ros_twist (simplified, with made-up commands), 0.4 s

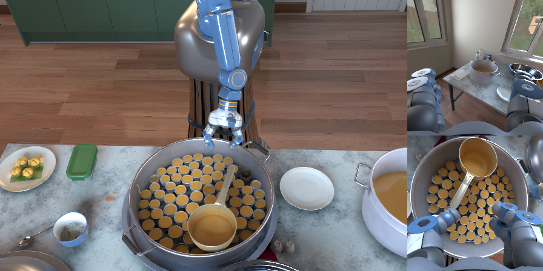R 236 -644 288, 1 -53 -85, -89 -39 24, 49, tips 0 -37 115, 15 35 117, -15 35 117. L 479 35 511, 73 -68 -7, -67 -73 15, 115, tips 0 72 116, 15 -71 117, -15 -71 117. Camera 552 -1486 1266, -28 63 -72, 93 36 -5

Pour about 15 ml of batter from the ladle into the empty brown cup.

right_twist: {linear: {x: 0.081, y: -0.077, z: -0.131}, angular: {x: -0.53, y: 0.04, z: -0.37}}
right_gripper: {position: 0.050}
right_thumb: {thumb_x: 0.000, thumb_y: 0.000, thumb_z: 0.000}
right_index: {index_x: 0.000, index_y: 0.000, index_z: 0.000}
right_middle: {middle_x: 0.000, middle_y: 0.000, middle_z: 0.000}
left_twist: {linear: {x: 0.000, y: 0.000, z: 0.000}, angular: {x: 0.00, y: 0.00, z: 0.00}}
left_gripper: {position: 0.115}
left_thumb: {thumb_x: 0.000, thumb_y: 0.000, thumb_z: 0.000}
left_index: {index_x: 0.000, index_y: 0.000, index_z: 0.000}
left_middle: {middle_x: 0.000, middle_y: 0.000, middle_z: 0.000}
